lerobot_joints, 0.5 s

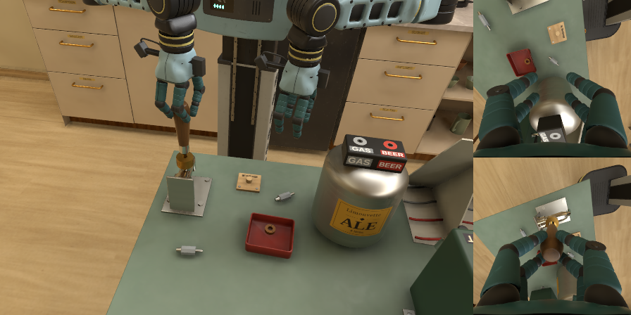R joints 94 10 -83 69 -90 98 70, 524 -6 1070, 1 0 -100, -98 18 -1, 11, tips 18 -14 130, 19 13 130, -19 12 130, -19 -12 130. L joints 103 52 -97 104 -81 92 -138, 469 213 1056, 0 0 -100, -99 17 0, 41, tips 19 29 131, 19 -29 131, -19 -29 131, -19 29 131. Torso joints 737. Camera 1074 231 1464, -74 -16 -65, -25 97 4
{"right_j1.pos": 93.6, "right_j2.pos": 9.7, "right_j3.pos": -82.6, "right_j4.pos": 69.3, "right_j5.pos": -89.8, "right_j6.pos": 98.2, "right_j7.pos": 70.4, "right_grip.pos": 10, "right_thumb_x.pos": 18.4, "right_thumb_y.pos": -14.2, "right_thumb_z.pos": 129.7, "right_index_x.pos": 18.6, "right_index_y.pos": 13.0, "right_index_z.pos": 129.9, "right_middle_x.pos": -18.6, "right_middle_y.pos": 11.6, "right_middle_z.pos": 130.1, "right_ring_x.pos": -18.6, "right_ring_y.pos": -12.5, "right_ring_z.pos": 130.2, "left_j1.pos": 103.1, "left_j2.pos": 51.7, "left_j3.pos": -96.7, "left_j4.pos": 104.3, "left_j5.pos": -81.5, "left_j6.pos": 91.5, "left_j7.pos": -137.5, "left_grip.pos": 37, "left_thumb_x.pos": 19.1, "left_thumb_y.pos": 28.7, "left_thumb_z.pos": 131.1, "left_index_x.pos": 18.6, "left_index_y.pos": -29.0, "left_index_z.pos": 131.1, "left_middle_x.pos": -18.6, "left_middle_y.pos": -28.7, "left_middle_z.pos": 131.2, "left_ring_x.pos": -18.6, "left_ring_y.pos": 29.2, "left_ring_z.pos": 131.1, "t1.pos": 737.1}

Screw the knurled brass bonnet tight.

{"right_j1.pos": 93.6, "right_j2.pos": 9.8, "right_j3.pos": -82.9, "right_j4.pos": 69.2, "right_j5.pos": -89.7, "right_j6.pos": 98.3, "right_j7.pos": 143.9, "right_grip.pos": 0, "right_thumb_x.pos": 17.5, "right_thumb_y.pos": -6.6, "right_thumb_z.pos": 127.2, "right_index_x.pos": 22.6, "right_index_y.pos": -0.9, "right_index_z.pos": 123.9, "right_middle_x.pos": -14.6, "right_middle_y.pos": -1.2, "right_middle_z.pos": 125.0, "right_ring_x.pos": -14.6, "right_ring_y.pos": -0.5, "right_ring_z.pos": 125.2, "left_j1.pos": 103.1, "left_j2.pos": 51.7, "left_j3.pos": -96.6, "left_j4.pos": 104.3, "left_j5.pos": -81.5, "left_j6.pos": 91.6, "left_j7.pos": -137.4, "left_grip.pos": 37, "left_thumb_x.pos": 19.1, "left_thumb_y.pos": 28.6, "left_thumb_z.pos": 131.1, "left_index_x.pos": 18.6, "left_index_y.pos": -28.8, "left_index_z.pos": 131.1, "left_middle_x.pos": -18.6, "left_middle_y.pos": -28.7, "left_middle_z.pos": 131.2, "left_ring_x.pos": -18.6, "left_ring_y.pos": 29.5, "left_ring_z.pos": 131.3, "t1.pos": 736.9}
